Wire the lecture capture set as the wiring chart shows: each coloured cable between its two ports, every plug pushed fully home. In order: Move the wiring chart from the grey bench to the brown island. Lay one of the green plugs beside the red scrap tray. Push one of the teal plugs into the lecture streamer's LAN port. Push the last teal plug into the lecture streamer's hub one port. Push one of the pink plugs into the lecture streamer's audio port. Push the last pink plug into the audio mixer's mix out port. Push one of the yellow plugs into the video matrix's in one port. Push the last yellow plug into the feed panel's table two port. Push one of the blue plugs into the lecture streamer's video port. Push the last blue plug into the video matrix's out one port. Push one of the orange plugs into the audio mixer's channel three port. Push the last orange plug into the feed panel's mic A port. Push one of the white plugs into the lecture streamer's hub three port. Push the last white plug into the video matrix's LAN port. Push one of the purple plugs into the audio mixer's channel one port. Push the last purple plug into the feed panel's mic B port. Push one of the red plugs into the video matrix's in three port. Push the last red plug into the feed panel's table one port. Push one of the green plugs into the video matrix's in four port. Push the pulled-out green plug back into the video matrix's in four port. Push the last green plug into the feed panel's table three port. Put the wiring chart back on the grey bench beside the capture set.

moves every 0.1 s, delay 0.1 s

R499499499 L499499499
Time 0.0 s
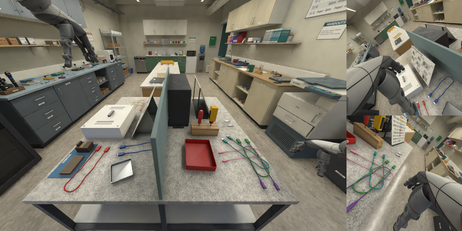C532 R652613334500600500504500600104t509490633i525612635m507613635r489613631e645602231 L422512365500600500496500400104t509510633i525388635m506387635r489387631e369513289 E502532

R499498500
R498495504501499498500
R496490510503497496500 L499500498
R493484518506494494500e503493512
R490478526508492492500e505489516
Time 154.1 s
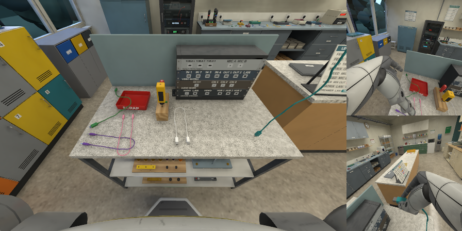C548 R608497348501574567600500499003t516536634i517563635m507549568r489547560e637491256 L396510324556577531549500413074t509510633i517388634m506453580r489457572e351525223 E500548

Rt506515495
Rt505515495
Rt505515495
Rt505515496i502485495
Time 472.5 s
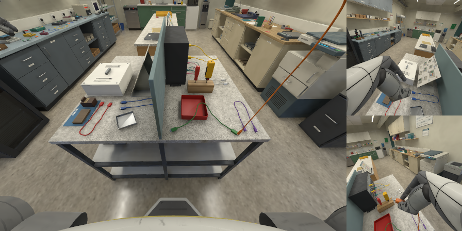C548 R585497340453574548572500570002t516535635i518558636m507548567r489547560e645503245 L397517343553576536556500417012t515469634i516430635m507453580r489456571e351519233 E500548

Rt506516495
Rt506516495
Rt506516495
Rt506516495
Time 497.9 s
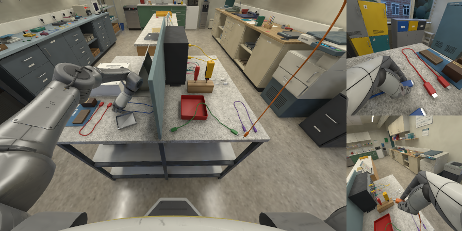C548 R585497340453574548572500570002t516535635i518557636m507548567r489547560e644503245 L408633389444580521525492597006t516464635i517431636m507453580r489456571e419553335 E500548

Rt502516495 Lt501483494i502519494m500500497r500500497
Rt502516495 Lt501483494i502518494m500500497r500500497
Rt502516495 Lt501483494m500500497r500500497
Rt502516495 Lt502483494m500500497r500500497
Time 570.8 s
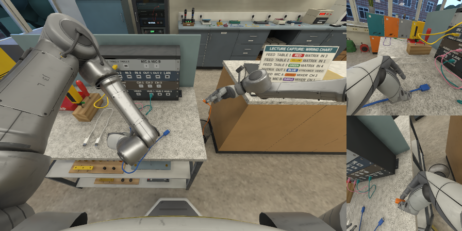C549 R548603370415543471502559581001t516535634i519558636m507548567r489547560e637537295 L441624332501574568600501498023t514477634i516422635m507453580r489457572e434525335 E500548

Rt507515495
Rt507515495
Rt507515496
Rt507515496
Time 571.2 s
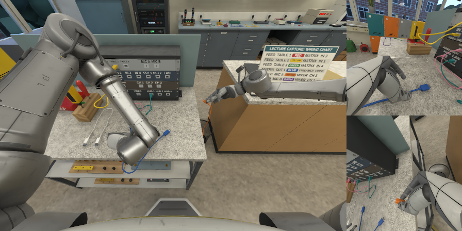C549 R548603370415543471502559581002t516535634i518558636m507548567r489547560e637537295 L441624332501574568600501498023t514477634i516422635m507453580r489457572e434525335 E500548

Rt507515496
Rt507516496 Lt500499500
Rt507516496 L499501509t500498500i500502500
Rt507516495 L499504522500499499500t501493499i501507499m500500499r500500498
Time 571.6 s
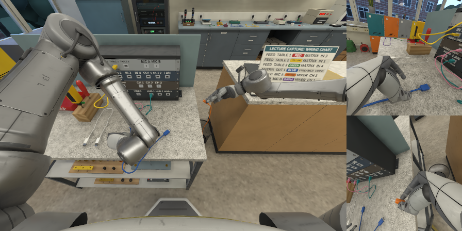C549 R548603370415543471502559581002t516535635i518558636m507548567r489547560e637537295 L441624332501574568600501498023t514476634i516422635m507453580r489457572e434525335 E500548

Rt507516495 L499506530499499499500t500499500i500502500m500500501r500499500
Rt507516495 L499507531r500500501e493492497
Rt507515495 L500508527r500500501
Rt507515495 L500509522500500499500m500499500
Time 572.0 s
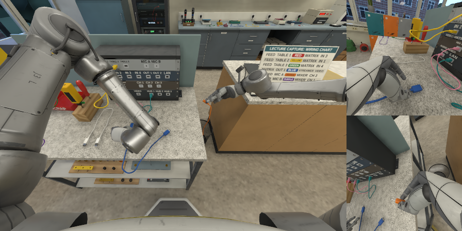C549 R548603370415543471502559581001t516535635i518558636m507548567r489547560e637537295 L441626343500574567600500499018t515474634i517424635m507454580r489456571e431522334 E500548

Rt507515495 L499511516
Rt507515495 L499512511
Rt507515496 L499512505
Rt507515496 L499511501
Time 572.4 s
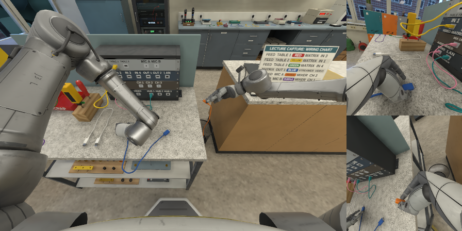C549 R548603370415543471502559581001t516535634i518558636m507548567r489547560e637536295 L441631351501574567600500499020t514475634i517424635m507453580r489457572e430524334 E500548

Rt507515496 L499506500
Rt507515495 L499504500t500499500i500501500
Rt507515495 Lt501497500i500504500
Rt507515495 Li500505500
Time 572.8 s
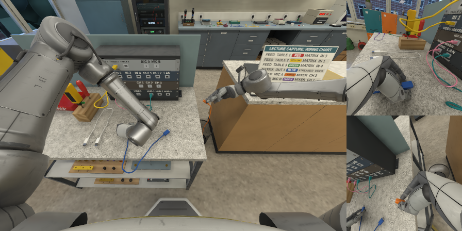C548 R548603370414543471502559581002t516535634i518558636m507548567r489547560e636537295 L442633352501574567600499499019t515473634i517424635m507453580r489457572e430526335 E500548

Rt507515496 Li499505500
Rt507515496i503484493 Lt501497501i500505500
Rt507515496 Li500505500
Rt507516496 Lt501496500i501506500
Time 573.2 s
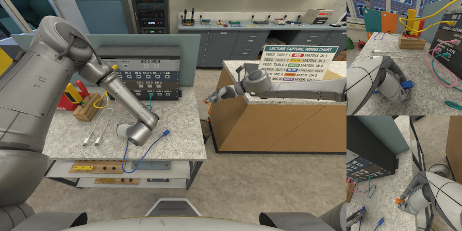C548 R548603370414543471502559581002t516535634i518557636m507548567r489547560e636537295 L442633352502574567600498499015t515472634i517430636m507453580r489457572e429526335 E500548

Rt507516496 Lt501494500i500506500
Rt507516496 Li500506500
Rt507516495 Lt501494500i500506500
Rt507516495 Lt501492500i501506500
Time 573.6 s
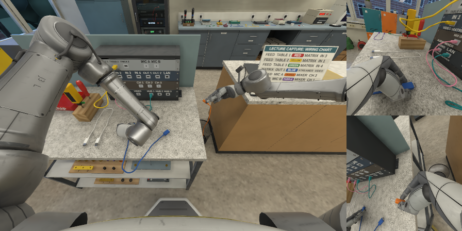C548 R548603370414543471502559581002t516535635i518557635m507548567r489547560e636537295 L442633352502574567600498499011t515471635i517436636m507453580r489457572e429526335 E500548

Rt507516495 Lt501492498i501505498
Rt507516496 Lt502485496i502511495m500500497r500500497
Rt507515496 Lt502479494i503516493
Rt507516495 Lt502478494m500500496r500500497
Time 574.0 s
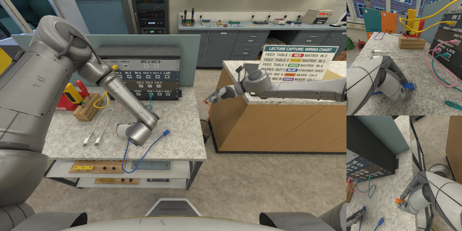C548 R548603370415543471502559581002t516535635i518558636m507548567r489547560e636537295 L442633352502574567600498499009t515471635i517439635m507453579r489456571e429526335 E500548

Rt507516495 Lt502478494m500500497r500500497
Rt507516495 Lt502478494m500500497r500500497
Rt507516495 Lt503479494m500500497r500500497
Rt507516495 Lt503479494m500500497r500499497
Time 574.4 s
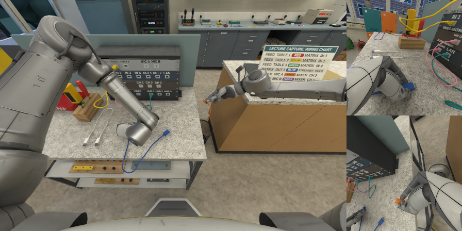C548 R548603370414543471502559581002t516535635i518558636m507548567r489547560e636537295 L442633352502574567600498499008t515471635i518440635m507452575r489456567e429526335 E500548

Rt507516495 Lt503479494m500500497r500499497
Rt507515495 Lt503479494m500500497r500499497
Rt507516496
Rt507516496 Lt503479494m500500497r500499498
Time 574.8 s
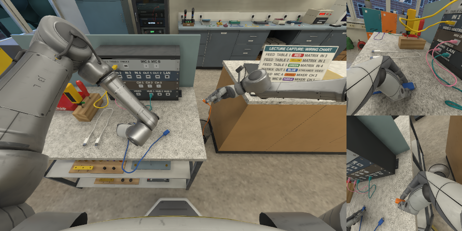C548 R548603370414543471502559581002t516535635i518558636m507548567r489547560e636537295 L442633352502574567600498499008t515470635i518440635m507452571r489455563e429526335 E500548

Rt507516496
Rt507516495
Rt507516495 Lt503479494m500499499r500499499
Rt507516495
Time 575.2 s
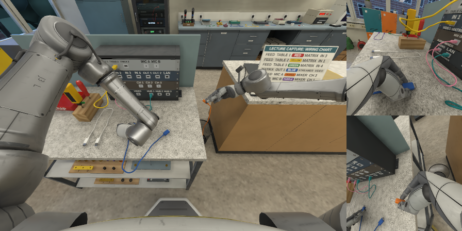C548 R548603370414543471502559581002t516535635i518557635m507548567r489547560e636537295 L442633352502574567600498499008t515470635i518440635m507452568r489454561e429526335 E500548

Rt507516495
Rt507516495
Rt507516495
Rt507516495
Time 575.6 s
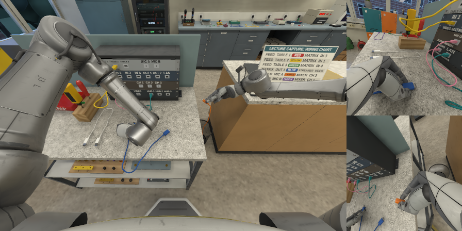C548 R548603370414543471502559581002t516535635i518558635m507548567r489547560e636537295 L442633352502574567600498499009t515470635i518440635m507451568r489454560e429526335 E500548

Rt507516495
Rt507516495
Rt507516495
Rt507516495 L497499500t504473492i503520492
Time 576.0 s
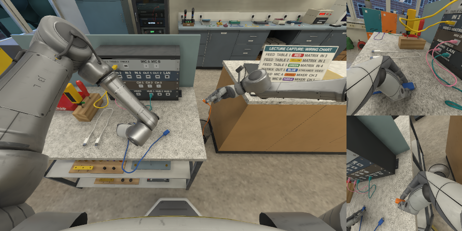C548 R548603370414543471502559581002t516535635i518558635m507548567r489547560e636537295 L442633352502574567600498499009t515470635i518440635m507451568r489454560e429526335 E500548

Rt507516495 L497485502t506465486i505528486
Rt507516495 L498468508t505466487
Rt507516495 L499457520499500501500t504476492i502523490
Rt507516495 L499460536498500501500t503484495i502515494m500500499
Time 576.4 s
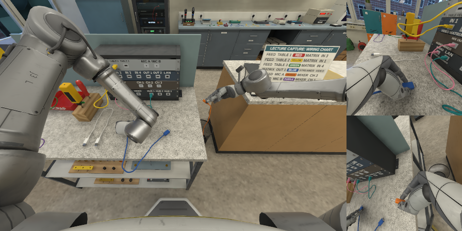C549 R548603370415543471502559581002t516535635i518557635m507548567r489547560e637536294 L442627353501575567600499499007t516468634i518438636m507451568r489454560e428520333 E500548

Rt507516495 L498477553497500500500t503483495i501516494e476486490
Rt507516495 L498494563497501500500e481505498
Rt507516495 L496505564497501500500t504480494i503519493m500500501e491513503
Rt507516495 L498506557t504476492i504523490e502515506
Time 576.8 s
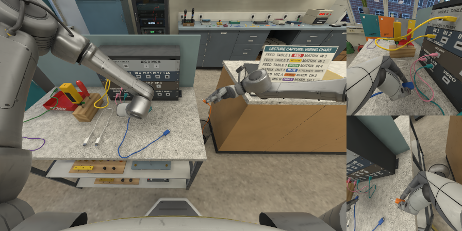C548 R548603370415543471502559581002t516535635i518557635m507548567r489547560e637537295 L441617373501577563600500499007t515468634i517438636m507451567r489454560e420512329 E500548

Rt507516495 L500505544499501499500t505473490i505526488e504515506
Rt507516495 L500504533t505471489i502529485
Rt507516495 L499504523t506468487i501532483
Rt507516495 L499503517t506467487i506531484
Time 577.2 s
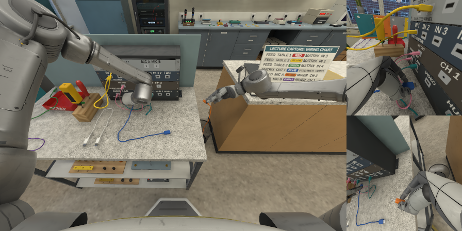C549 R548603370415543471502559581002t516535635i518557635m507548567r489547560e637536294 L442620395501579561600500498007t516468634i517438636m507451568r489454560e422518331 E500548

Rt507516495 L499502508i506530485
Rt507516495 Lt505476492i504522491m500500499
Rt507516495 Lt504484496i502515495r500499499
Rt507516495 Lt504484496
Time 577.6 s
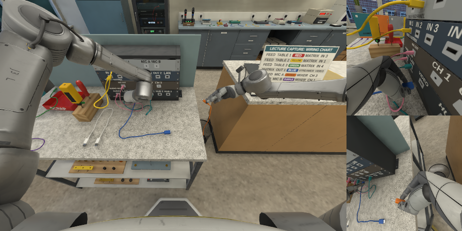C549 R548603370415543471502559581002t516535635i518557635m507548567r489547560e637536294 L442621398502579561600499498007t516468634i517438636m507451568r489454560e422519331 E500548

Rt507516495 Lt504484495
Rt507516495 Lt504484496i503516494r500500501
Rt507516495 Lt504484496
Rt507516495 Lt504485496
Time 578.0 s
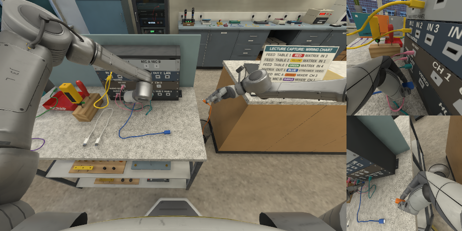C549 R548603370415543471502559581002t516535635i518557635m507548567r489547560e637537294 L442621398502579561600499498007t516468634i517437636m507451567r489453559e422519331 E500548

Rt507516495 Lt504484495
Rt507516495
Rt507516495
Rt507516495
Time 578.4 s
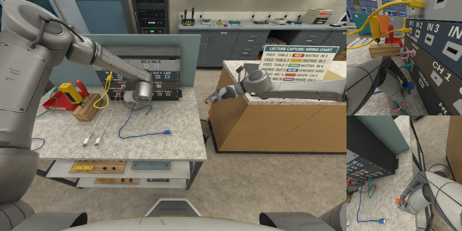C549 R548603370415543471502559581002t516535635i518557635m507548567r489547560e637537294 L442621398502579561600499498008t515468634i518438636m507451567r489453560e422519331 E500548

Rt507516495i502485494
Rt507516495
Rt507516495
Rt508516495 Lt504484496m500500501
